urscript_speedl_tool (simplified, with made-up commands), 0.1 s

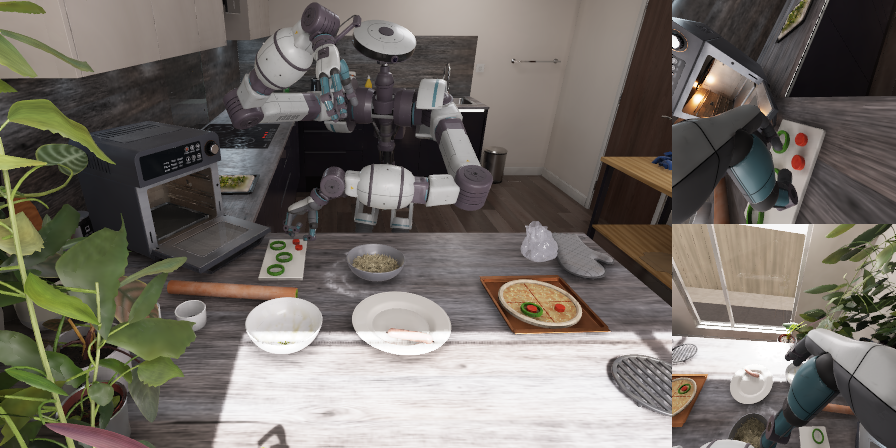R 30 204 1152, 39 92 -6, -29 6 -96, 119, tips 21 -14 152, 30 130 154, 6 130 155. L -132 683 1294, -17 94 -29, 85 -1 -53, 21, tips 24 -29 133, 25 -87 135, 9 -54 93. Base. Camera 737, 0 43 90, 100 0 0

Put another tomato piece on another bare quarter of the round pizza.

right: speedl(in_tool([0.000, 0.000, 0.000, 0.00, 0.00, 0.00]), a=5)
right: rq_move(0)
right: set_thumb([0.000, 0.000, 0.000])
right: set_index([0.000, 0.000, 0.000])
right: set_middle([0.000, 0.000, 0.000])
left: speedl(in_tool([0.023, 0.007, 0.057, 0.00, 0.00, 0.00]), a=5)
left: rq_move(210)
left: set_thumb([0.000, 0.000, 0.000])
left: set_index([0.000, 0.000, 0.000])
left: set_middle([0.000, 0.000, 0.000])
set_base([0.000, 0.000, 0.00])
